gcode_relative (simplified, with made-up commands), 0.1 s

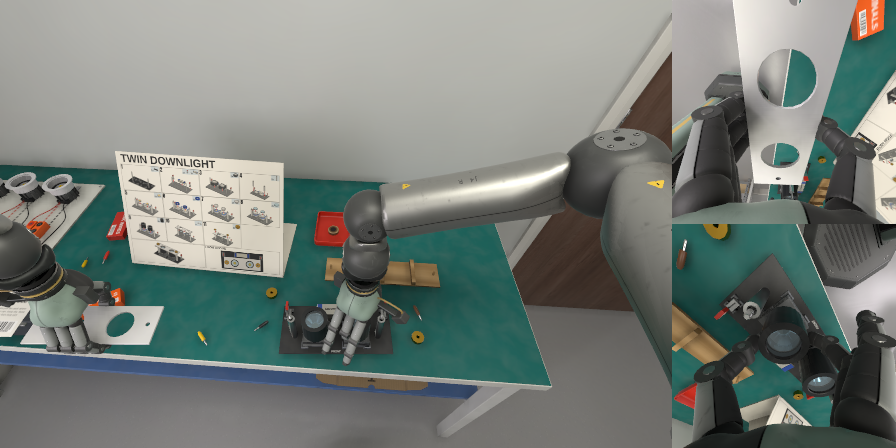R 438 -46 888, 0 0 -100, -84 54 0, 52, tips 0 -36 145, 23 85 142, 0 34 146, -23 89 140. L 389 438 962, -1 0 -100, 100 0 -1, 48, tips 0 37 144, 23 -28 146, 0 -28 146, -23 -29 146. Base. Head 0 48. Camera 134 2 1532, 67 0 -74, 0 -100 0

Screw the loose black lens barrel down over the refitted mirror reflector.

T1 G91 G1 X0.0 Y0.0 Z0.0 A0.0 B0.0 C-1.8 S37.0
T1 M100 (thumb) 0.0 -6.0 1.0
T1 M100 (index) 0.0 2.5 -0.3
T1 M100 (middle) 0.0 9.1 2.0
T2 G91 G1 X0.0 Y0.0 Z0.0 A0.0 B0.0 C0.0 S32.9
